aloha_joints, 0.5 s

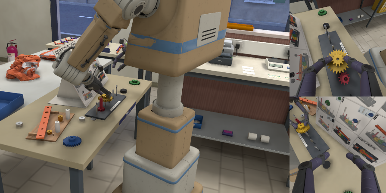R joints 50 48 -62 79 -53 4 132, 461 -241 135, 26 58 -77, 91 -41 0, 44, tips 0 -30 146, 0 30 147. L joints 34 13 -50 69 -60 -14 106, 351 -15 72, -2 -71 -70, -100 3 -1, 29, tips 0 23 146, 0 -22 146. Torso joints 614. Base. Camera -453 917 594, 49 -78 -39, -83 -55 7
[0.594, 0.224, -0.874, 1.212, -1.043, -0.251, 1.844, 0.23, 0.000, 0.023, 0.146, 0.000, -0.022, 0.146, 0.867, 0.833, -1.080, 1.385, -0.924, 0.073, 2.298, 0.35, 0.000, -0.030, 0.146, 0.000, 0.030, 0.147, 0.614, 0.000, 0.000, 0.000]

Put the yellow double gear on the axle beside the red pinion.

[0.600, 0.168, -0.923, 1.015, -0.968, -0.193, 1.716, 0.11, 0.000, 0.016, 0.143, 0.000, -0.010, 0.142, 0.867, 0.834, -1.080, 1.386, -0.924, 0.073, 2.298, 0.34, 0.000, -0.030, 0.146, 0.000, 0.030, 0.147, 0.614, 0.000, 0.000, 0.000]
